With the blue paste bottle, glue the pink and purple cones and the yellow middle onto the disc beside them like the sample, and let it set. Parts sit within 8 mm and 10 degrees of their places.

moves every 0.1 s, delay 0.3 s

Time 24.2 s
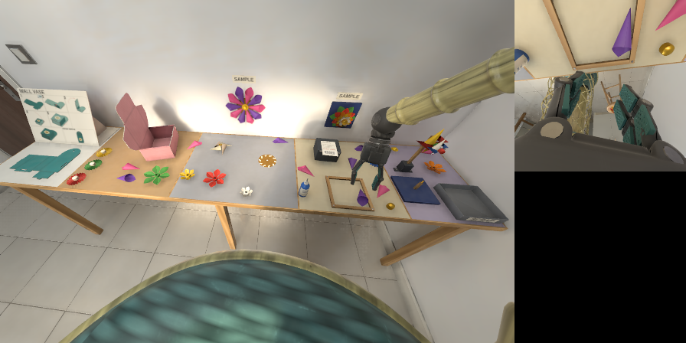C548 R605633353497592460589484457062e617489297

R505514499e498505508
R501506499e499503504
Re500501501
hold
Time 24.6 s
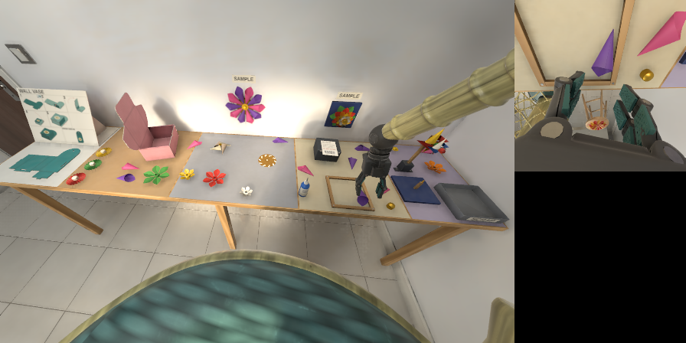C548 R614646352510594469593480470062e615492302

hold
R499505499
R499511498
R500516497
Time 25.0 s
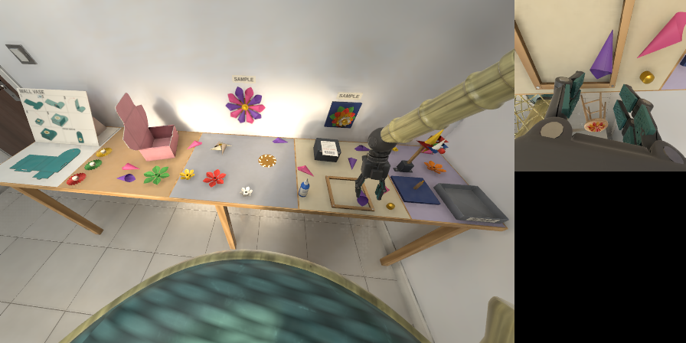C548 R614648352511594469593479470062e615493303

R501518497
R502517498
R502514499
R502510500
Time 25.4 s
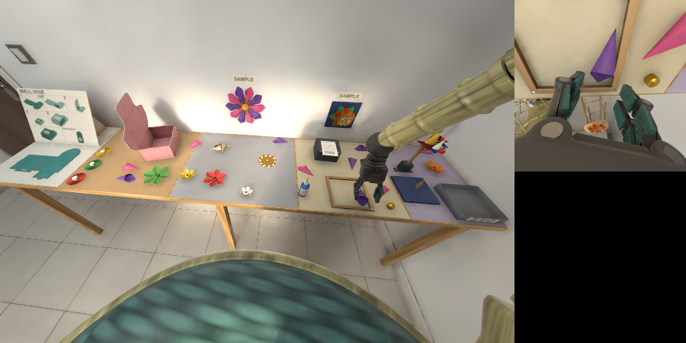C548 R615653351511594469593479470062e614495305

R501506500
R500502500
hold
R500499500500500500481
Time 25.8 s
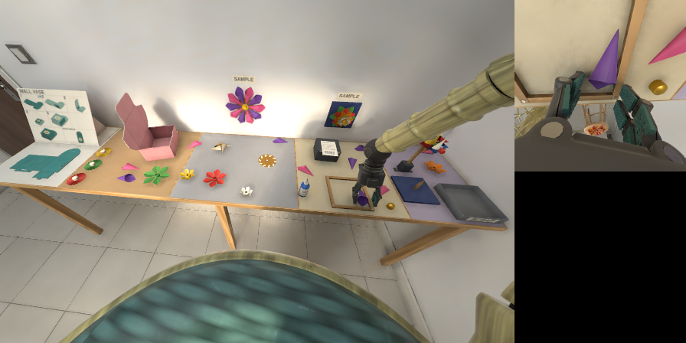C548 R615659350511594469593479470062e615499309

hold
hold
hold
hold
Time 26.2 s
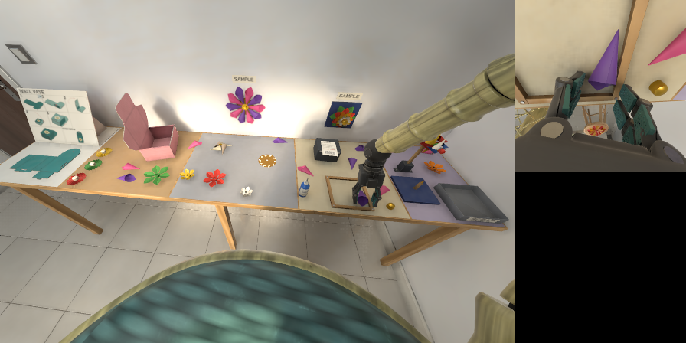C548 R616659351511594469593479470054e615500309

hold
R498495500e501497496
R496488500500499500500e500492493
R493476503501497500500e499485488
R488468507501493502500e499480483
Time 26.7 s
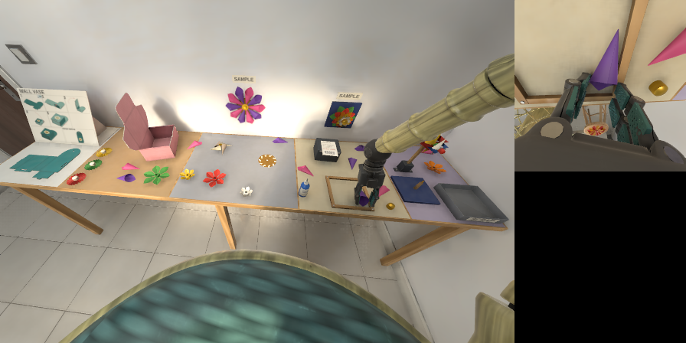C548 R615659350511594469593479470045e615500309

R480465514503483505500e501482481
R474468522504474506500e504486482
R469474528505470506500
R466480533505468506500
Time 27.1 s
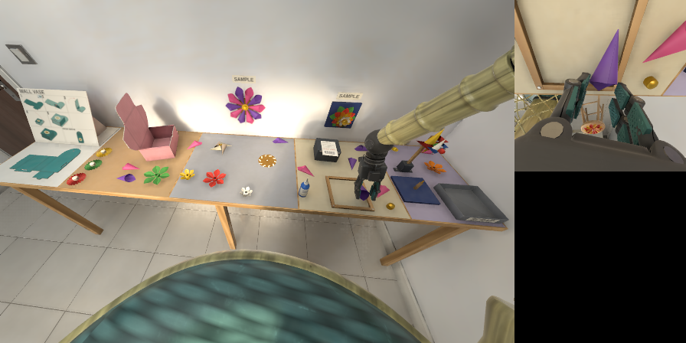C548 R612648353511595472596482478045e615494304

R463485536505467506500
R461487539505467505500e499507508
R459490540505467503500e496510513
R458492542505467502500
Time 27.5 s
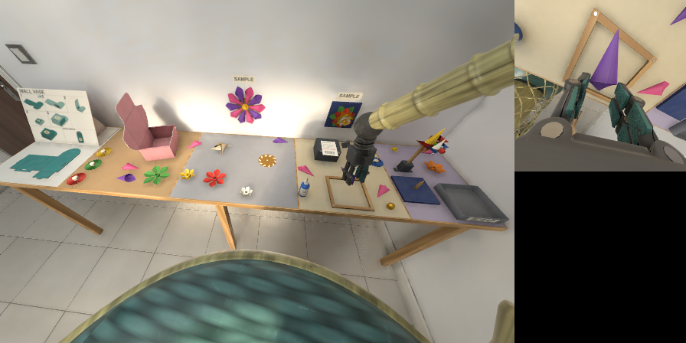C548 R598637366513598484597491523045e615490299

R457495542504467501500
R457497543505467500500
R458501543505467499500e485516524
R458503542505467498500e484519525
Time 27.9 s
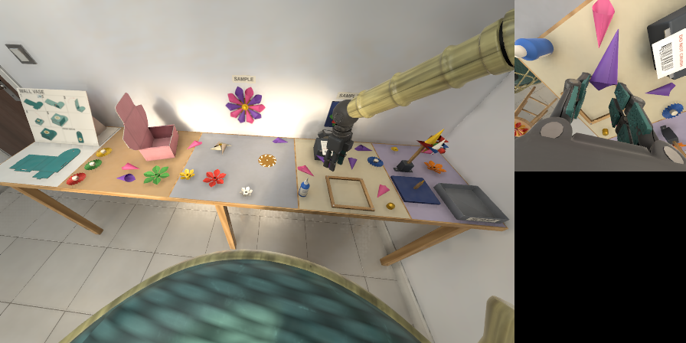C548 R580633383513599497574492567045e613493304

R459507541505468497500e481519525
R459509540505467496500
R460511539505467495500
R463513536505468494500
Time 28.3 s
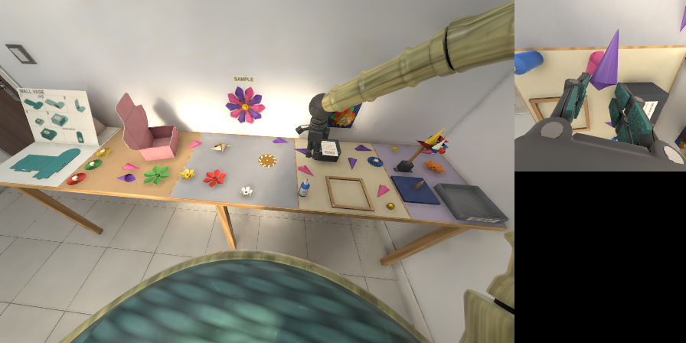C548 R561634402513599510533486593045e605500315

R467516532504469493500e478522522
R471519528504472493500e480523521
R477522523503478494500e482521518
R484522517503484495500
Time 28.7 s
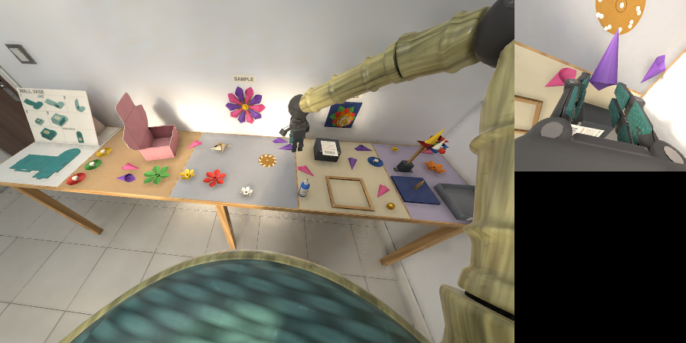C548 R545638418513597522484480597045e595508326

R491519509502491498500
R497513504501497499500
R500507501501499500500
hold
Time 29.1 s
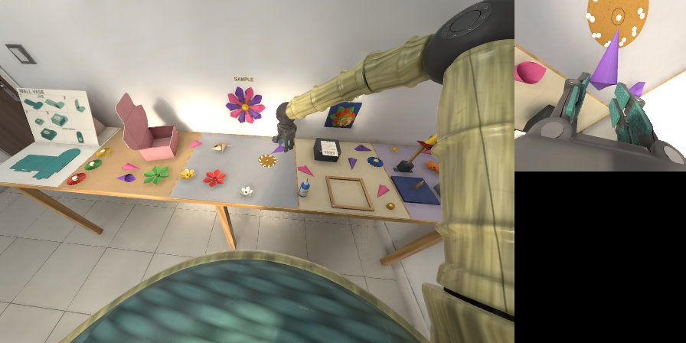C548 R536647427513595529454480587045e587518333

hold
hold
R500504501
R500509502
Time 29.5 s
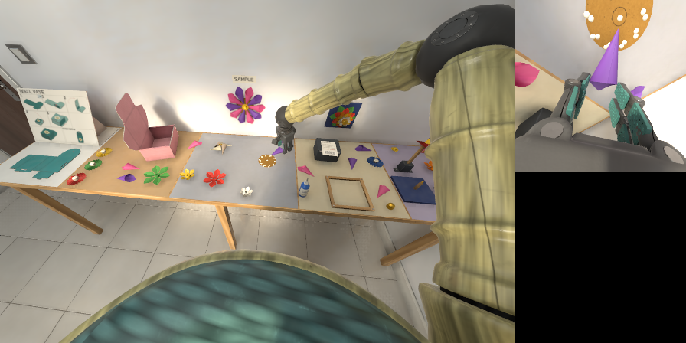C548 R535650427513594530453479586045e586520335

R500513502
R500514503
R499513503
R499512502e498511505
R499510501
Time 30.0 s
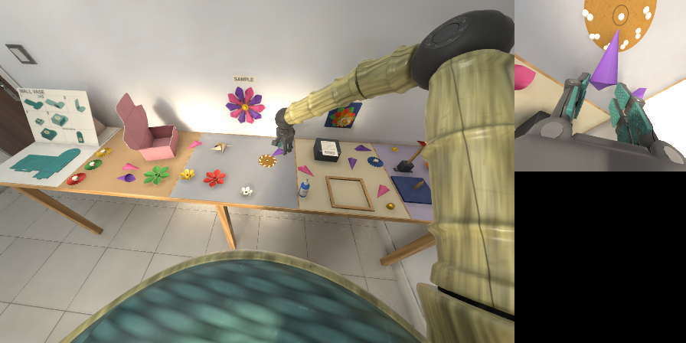C548 R535653428513594530453479586045e585522336

R499507501
R499503501
R499502500
R500501500
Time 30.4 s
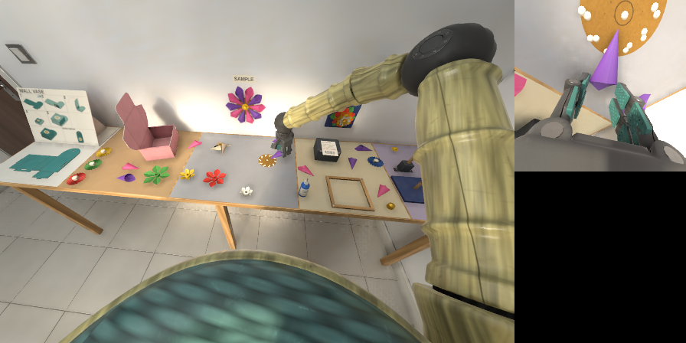C548 R535658429513594530453479586045e584526338

R500500500500500500506
hold
hold
R500500500
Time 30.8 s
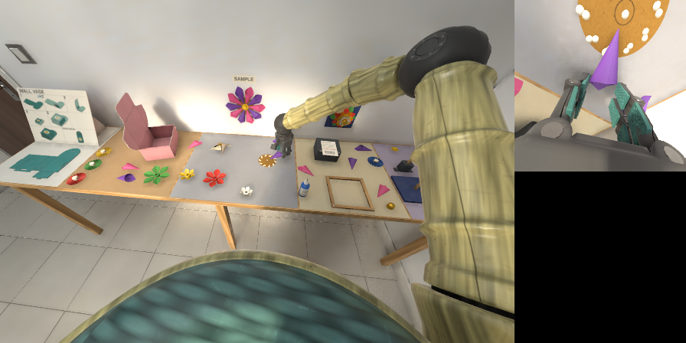C548 R535659429513594531453479586045e583526338

hold
hold
R501493499
R502485497499501500500
R504473493499503501500
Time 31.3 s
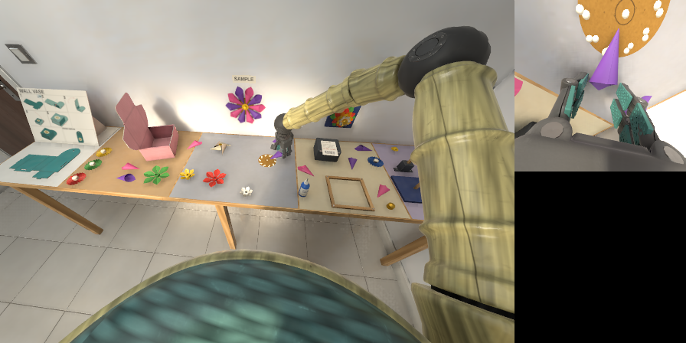C548 R535660429513594530453479586051e583527338

R506465489499507503503e515478486
R511466484497518507500e522479484
R514474480495527511504e524485485
R516482480494532511500e522489486
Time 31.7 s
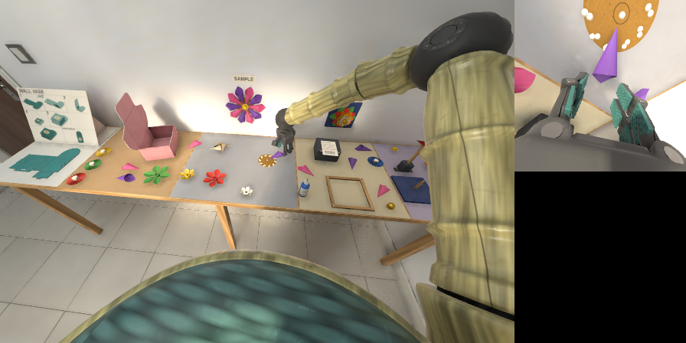C548 R536651427513595529456479587051e585522336

R515488480494534511504
R514493479493534510500
R516498479492534509500
R517504479492534507500e514498493
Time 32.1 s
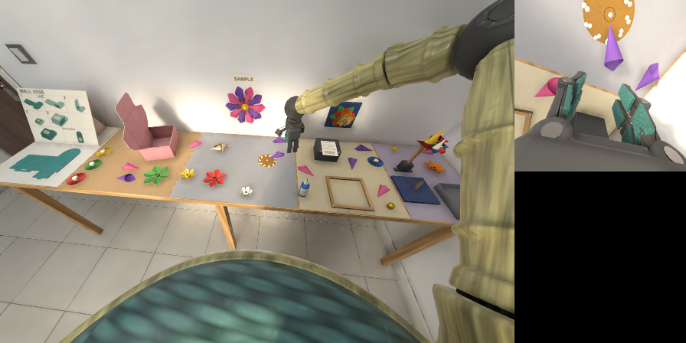C548 R542641419508598519497481598060e594514329

R517510479493531506500e513500495
R514517481494525504500e509504499
R511522486496518502500e505508502
R506521492498510501500
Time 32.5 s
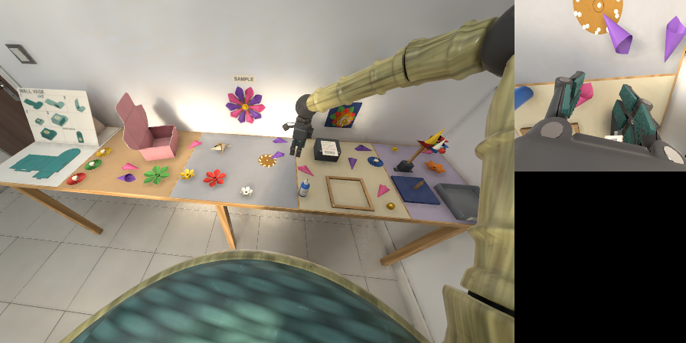C548 R549641410502600506548494588061e600512325

R503514497
R500506499
hold
hold
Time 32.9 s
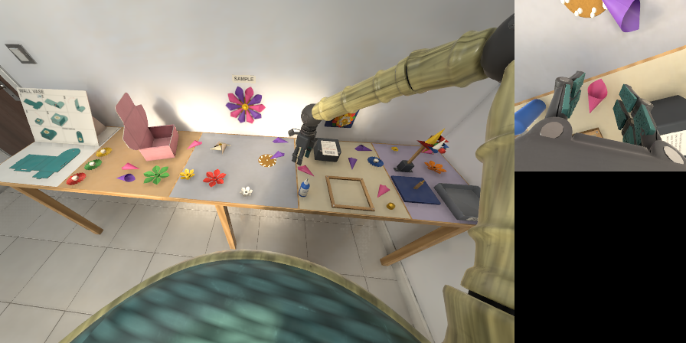C548 R553649405500600500567500575061e603514325

R500500500499500500500
hold
R500500500500500500500
hold
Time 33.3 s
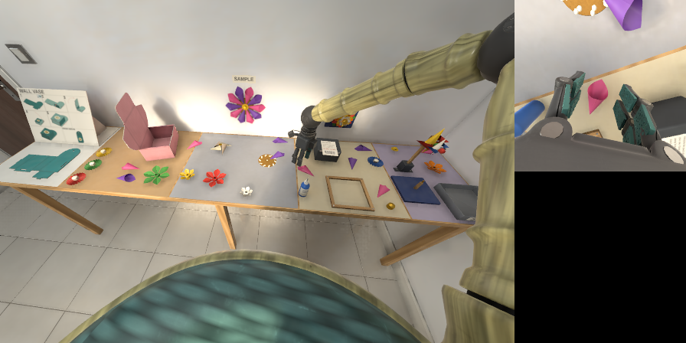C548 R553650405500600500566500575061e603515326

R500505501
R500511501500501500500
R501517501500502500500
R501519501
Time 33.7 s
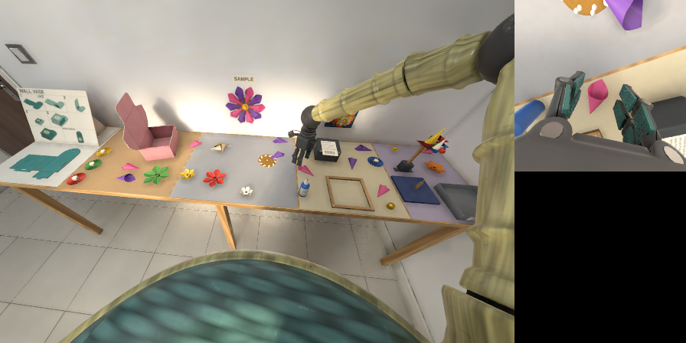C548 R553650405500600500566500575061e603515326

R500518501
R500516500
R500511500
R500506500
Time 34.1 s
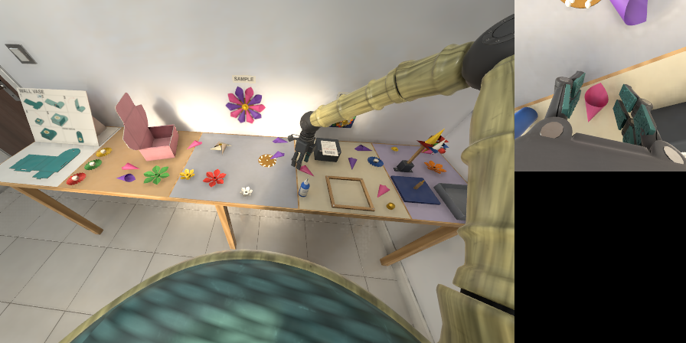C548 R554658405500600500568500574061e602519329

hold
hold
R499500499500500500482
hold
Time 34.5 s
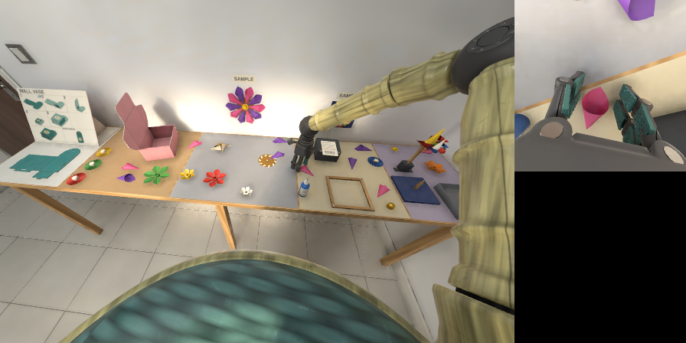C548 R554662405500600500568500574061e601522330

hold
hold
hold
hold
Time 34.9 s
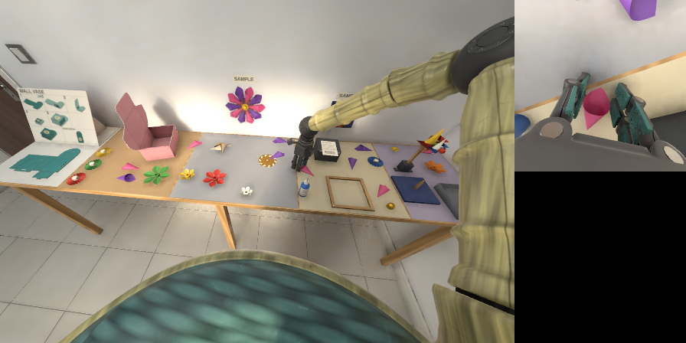C548 R554662405500600500568500574046e601522331

R500493500
R500485501500501500500e504493495
R498472503500503500500e503486492
R495463506500507500500e498481491
R487462517500517500500e485482497
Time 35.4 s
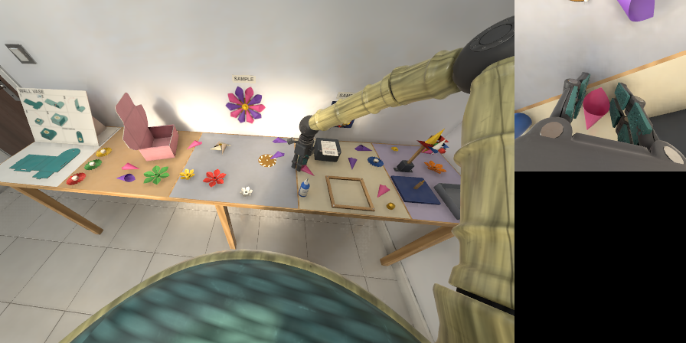C548 R554660405500600500568500573045e601521330

R478466529500527500500e471489505
R472473539500533500500e461497512
R468480543500535500500e455504517
R467490543500536500500e452512520
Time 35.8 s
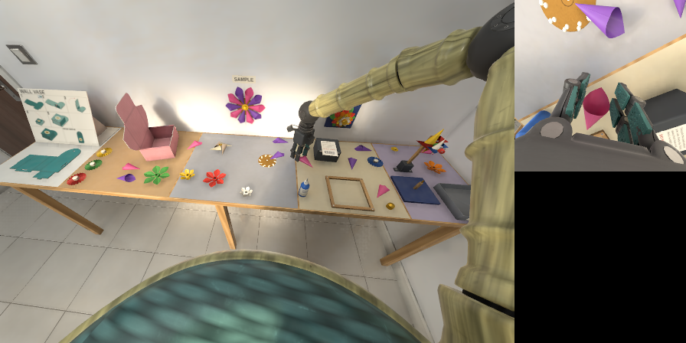C548 R550646411500600500580500559045e599514328

R467500541500536500500
R468511538501535500500
R470517534501533500500
R477524525501526500500
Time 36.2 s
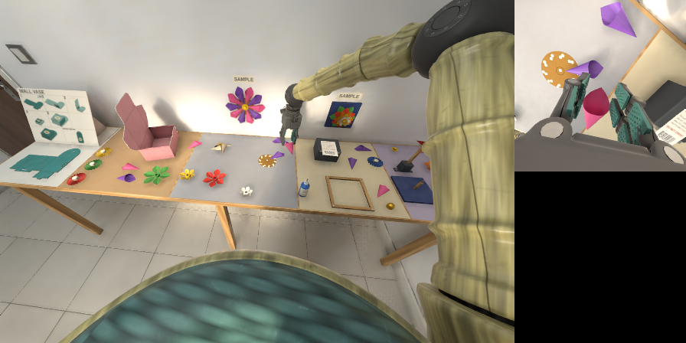C548 R536639429500600499599500510045e580516334

R484528516501518500500
R492524508501510500500
R498516502
R501507500
